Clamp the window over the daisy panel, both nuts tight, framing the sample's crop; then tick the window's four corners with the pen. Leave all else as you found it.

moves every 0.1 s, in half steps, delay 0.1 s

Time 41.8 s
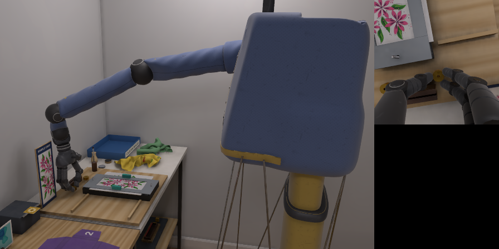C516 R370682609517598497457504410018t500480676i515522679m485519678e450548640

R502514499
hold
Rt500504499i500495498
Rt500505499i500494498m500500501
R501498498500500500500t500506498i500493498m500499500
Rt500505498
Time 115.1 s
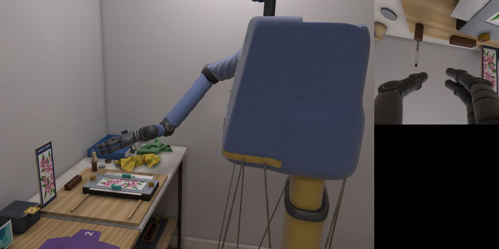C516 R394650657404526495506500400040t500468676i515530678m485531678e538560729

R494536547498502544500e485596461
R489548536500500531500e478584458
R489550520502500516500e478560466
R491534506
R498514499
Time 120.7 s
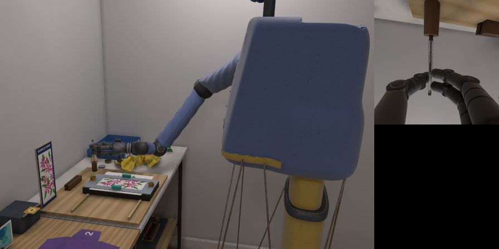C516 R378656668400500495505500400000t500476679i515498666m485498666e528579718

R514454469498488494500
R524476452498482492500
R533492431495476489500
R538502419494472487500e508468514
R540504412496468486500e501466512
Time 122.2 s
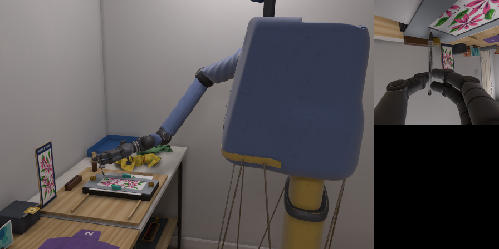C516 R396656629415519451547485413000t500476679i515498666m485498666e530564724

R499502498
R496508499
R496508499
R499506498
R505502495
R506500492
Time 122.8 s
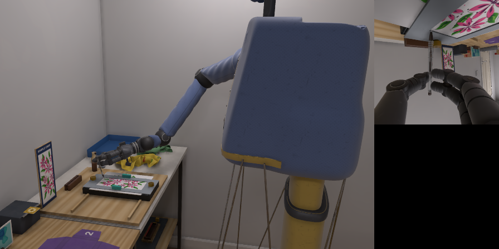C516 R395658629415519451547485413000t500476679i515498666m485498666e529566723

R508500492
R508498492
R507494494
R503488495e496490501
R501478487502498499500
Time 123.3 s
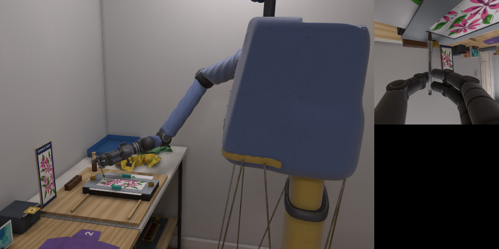C516 R397658628415519451547485413000t500476679i515497665m485498666e529566723

R497474474504496501500
R495482450507494502500
R493492429510492506500
R493496421512492507500e456510475
R492500424512492505500e453506473
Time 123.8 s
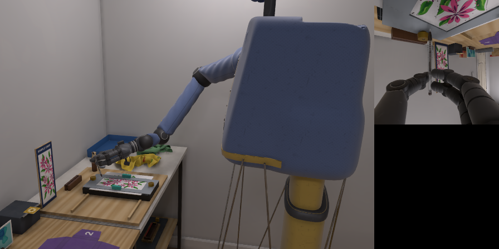C516 R396654618417520448551491415000t500476679i515497665m485498666e524564722

R495506443509494504500e465508478
R500514469505496503500
R503508487
hold
R501498498
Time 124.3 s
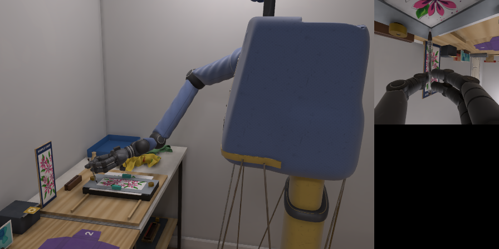C516 R394657606419520445556498417000t500476679i515497665m485498666e516566717

hold
R499498496
R496502495
R494508493
R496510493
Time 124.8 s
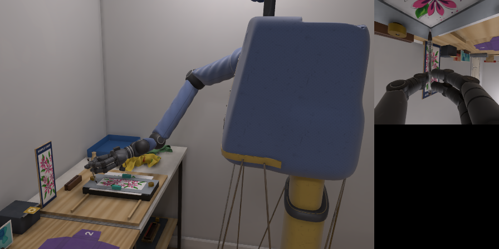C516 R394657605419521445556498417000t500476679i515497665m485498666e516567716

R501506496
hold
R506500500
R509500502
R509500504
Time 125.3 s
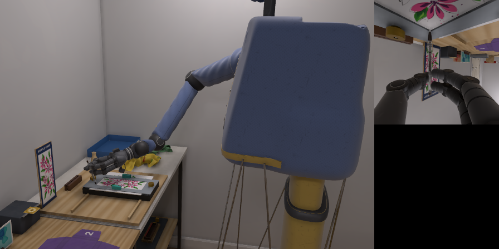C516 R393659605419520445556498417000t500476679i515497665m485498666e515568716

R509496502
R508490500
R513480501499496498500
R524474504497494497500
R548480510495488495500
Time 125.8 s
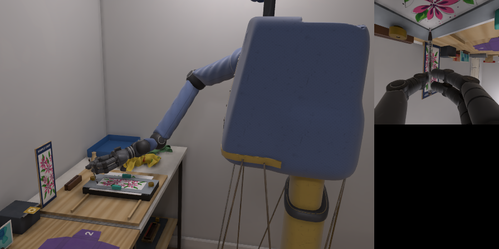C516 R395658606419521445556498417000t500476679i515497665m485498666e518566717

R572492514492480494500e561488535
R586498520490476492500e570490537
R593498520489474491500
R593496520489472491500
R594498518487472491500
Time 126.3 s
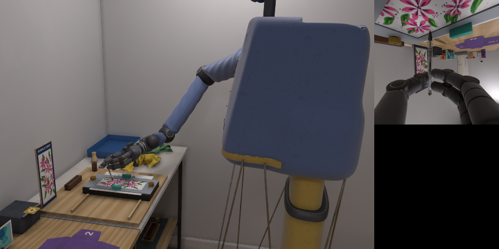C516 R415655610431521430569488429000t500476679i515497665m485498666e532561726

R594500518487472491500e562494522
R593498520489472491500e562494521
R588498520489474491500e546488517
R577500516490476492500
R555508510492482494500
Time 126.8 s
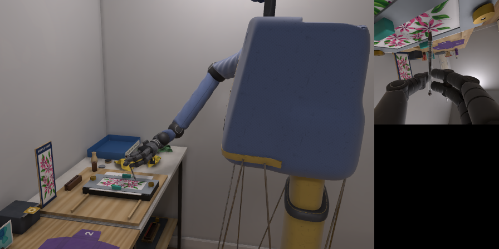C516 R440654616452517414582474449000t500476679i515497665m485498666e548557732

R532514504495488497500
R514510498
hold
hold
hold
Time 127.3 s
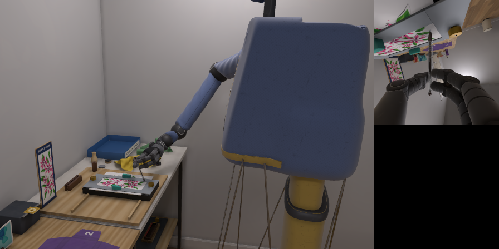C516 R449657618460515409585470457000t500476679i515497665m485498666e550557733

R504500501
R506504500
R504506499
R502504499
R504502499
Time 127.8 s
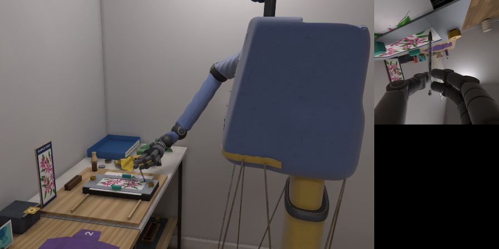C516 R449658618460515409585470458000t500476679i515497665m485498666e550558733

R506500500
R509500502
R511498503
R509494502
R504488499
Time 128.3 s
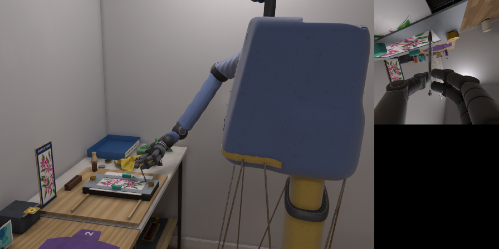C516 R451658619460515409586470458000t500476679i515497665m485498666e552557733

R499480490
R497476480499500498500
R489482459495500497500e482506495
R482492441493502498500e465524485
R480498433493502498500e462532481
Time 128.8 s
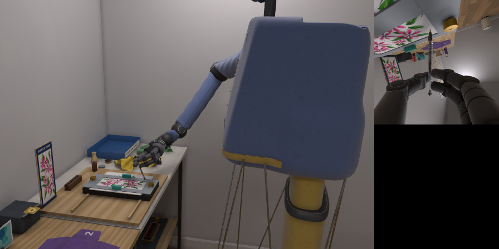C516 R449654613460513409585468458000t500476679i515497665m485498666e550557733

R483498438493502498500e466530482
R490508455e475528484
R495512474
R499508488
hold
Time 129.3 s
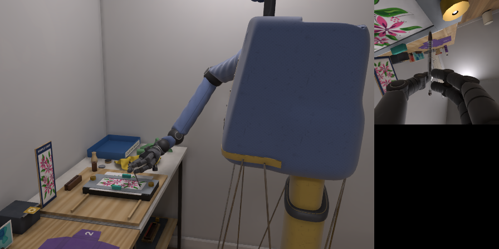C516 R445656601459510409584465459000t500476679i515497665m485498666e542564729

hold
hold
R499502496
R499508496
R501508496
R501506498
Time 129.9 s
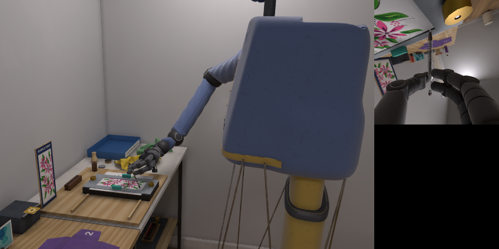C516 R445658601459510409584465458000t500476679i515497665m485498666e541565728

R503502495
R506500492
R508500490t500521494i500492496m500491496
R508500490t500524493i500488494m500486494
R506496492499500498500t500525492i500486493
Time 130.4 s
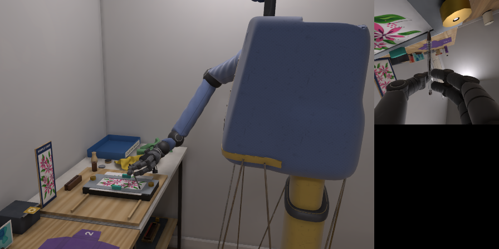C516 R445658600459510409584466458000t500476680i515497666m485499667e541566728

R505486495t500528489m500485491
R501464498t500530486i500484490m500483487
R499444502500502500500t500531486i500483488m500483488e516470514
R487442514502506501500e519466516
R471450524503512503500e520474513
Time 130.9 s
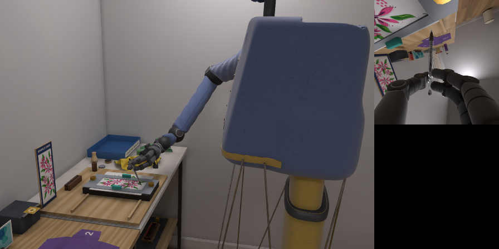C516 R445650600458511410583465457000t500476680i515498666m485498666e543562730

R453470542505520503500e523486510
R441488556507526504500e521492509
R434496563507528504500
R432498564507530504500
R432500564509532504500
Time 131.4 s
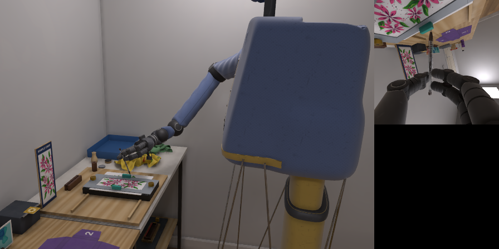C516 R429645615440514421573470439000t500476680i515498666m485498666e548558732

R432500564509532504500e502504499
R432500564509532504500e493506496
R430500563510532506500e493510496
R432500562510532506500e490514494
R432500562509532504500e485516492
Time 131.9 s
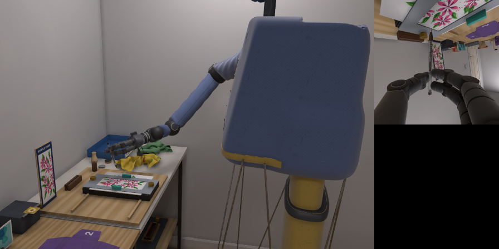C516 R410646634420517443554479418000t500476680i515498666m485498666e548559732

R432500562509532504500e483516490
R430500563509532504500e478520487
R430500563509532504500e474520486
R432500562509532504500e469522484
R430500563509532504500e464524481
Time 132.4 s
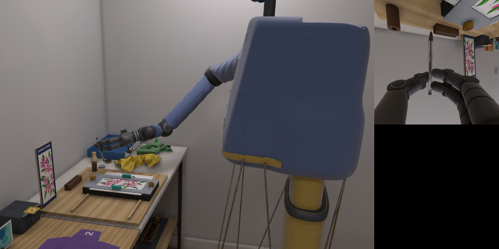C516 R390646653407518469529488405000t500476680i515498666m485498666e543563729

R431502560507530504500e461526478
R441504551507528504500e463528477
R455510539507524504500e469528477
R473522522505514503500e476528480
R488528509502508501500e483528482
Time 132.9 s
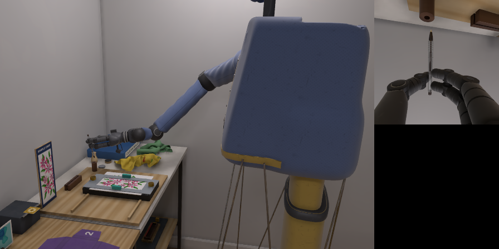C516 R374649668402516493507495400000t500476680i515498666m485498666e533569724

R498520501e489518489
R501506498
hold
hold
R501500496502500499500
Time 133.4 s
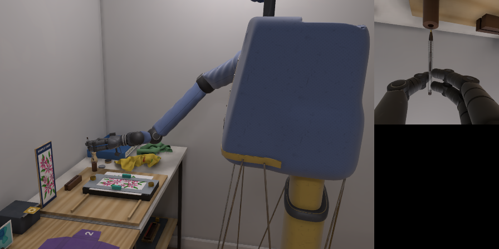C516 R373653669401515495504496400000t500476680i515498666m485498666e531572722

R503504495504500499500
R503506495
R503506495502500499500
R505506496
R505506496
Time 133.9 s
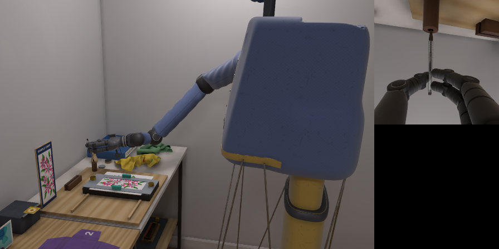C516 R373655668401516495504498400000t500476680i515498666m485498666e530573721

R503508497
R503508497
R504506499
R504506499
R503506497501500502500
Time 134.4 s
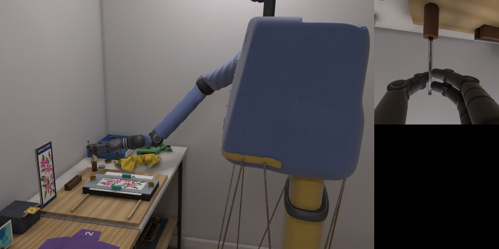C516 R374658669401516495504498400000t500476680i515498666m485498666e531575721

R505506496501500504500
R507506496500500506500
R508504498498500509500
R508502498499500513500
R510504497501500512500
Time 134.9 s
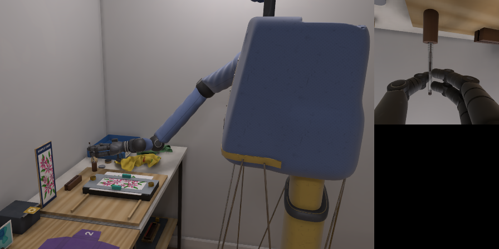C516 R375660668401511495505498400000t500476680i515498666m485498666e531578719

R510506497501500512500
R510504499499500513500
R510506497499500513500
R508506498499502511500
R508508498500502508500
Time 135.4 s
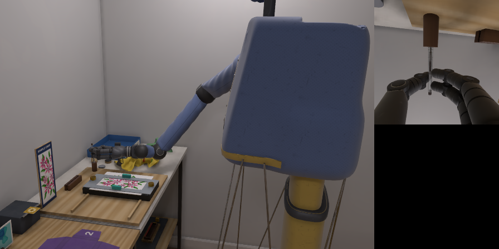C516 R377662668400499495505498400000t500476680i515498666m485498666e531586716

R506508498500500508500e494520485
R503508497e490516486
R503508497e493512489
R502506499
R501506498
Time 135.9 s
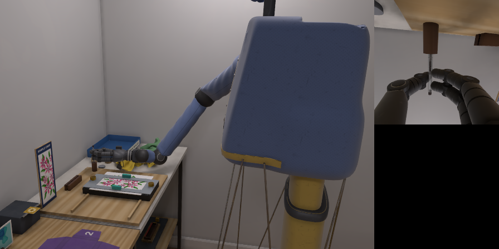C516 R378664669400495495505498400000t500476680i515498666m485498666e530590713

R501506498
hold
hold
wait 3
R501494498
hold
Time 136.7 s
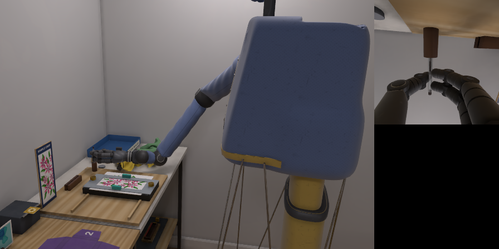C516 R378666669400495495505498400000t500476680i515498666m485498666e529591712

hold
R501496498
hold
Rt500509498i500496498m500496498
R501494498t500503499i500498499m500498499
Rt500499500i500501500m500501500
R501494498t500499499i500501500m500501500
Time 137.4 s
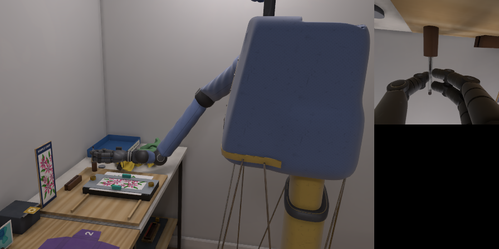C516 R378665669400495495505498400002t500475680i515499667m485499667e529591712

R501494498t500498499i500502500m500503500
R501492498t500497499i500503500m500503500
R503492497t500491498i500522507m500521507
R518488499t500486497i500533509m500532509
R535480499t500485498i500534509m500534509
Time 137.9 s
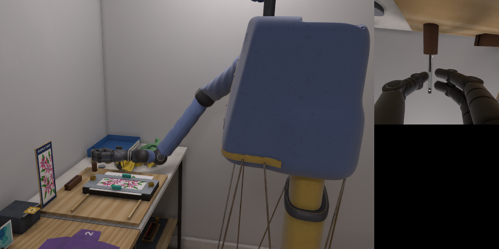C516 R378664668400495495505498400021t500468678i515511671m485511671e530590712

R550466501501500498500t500490499i500523505m500523505
R558450501500500492500i500513502m500513502e544448546
R556432499500498485500t500499500m500506501e551422557
R547420498501498481500e558408559
R541414499502498477500i500502500m500502500e560406554
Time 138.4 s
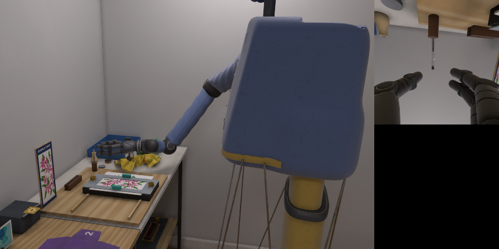C516 R392652669400504496504498400063t500455677i515541678m485541678e541579723

R537418498502498477500e558410546
R531432498501498481500e549426534
R522450498501498487500e537448523
R512472497500498494500
R503488497501498498500
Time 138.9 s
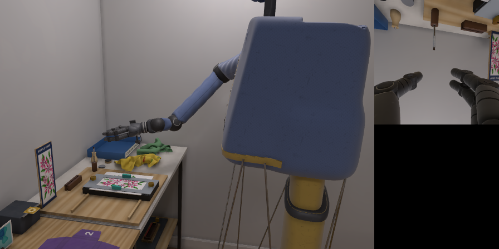C516 R400636670402520495504498400064t500455677i515542678m485542678e555558734

hold
hold
hold
hold
hold
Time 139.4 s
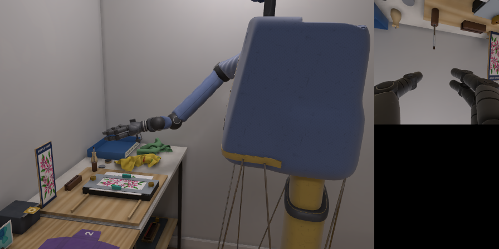C516 R400635670402521495505498400064t500455677i515542678m485542678e556557734

hold
hold
hold
hold
hold
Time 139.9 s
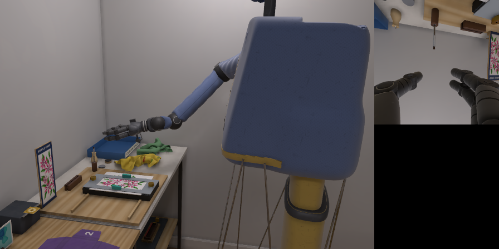C516 R400635670402521495505498400064t500455677i515542678m485542678e556557734

done
